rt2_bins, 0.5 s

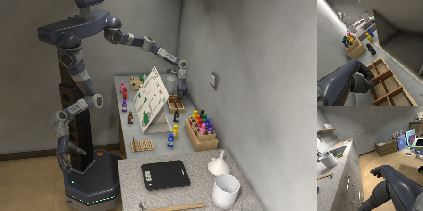R 358 -560 141, 76 7 -64, 9 -100 0, 96, tips 15 -12 123, 21 106 124, 4 106 125, -13 107 122, -28 104 102. L 534 345 70, -4 -10 -99, -52 85 -7, 0, tips 15 -40 125, 24 -55 126, 6 -55 126, -10 -42 57, -22 -41 52. Base. Camera 1037 -1272 1067, -32 78 -54, 91 41 6

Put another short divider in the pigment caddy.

0 128 128 128 128 128 128 0 128 128 128 128 128 128 128 128 128 128 128 128 128 128 128 128 128 112 128 128 128 255 128 128 128 128 128 128 128 128 128 128 128 128 128 128 128 128 128 128
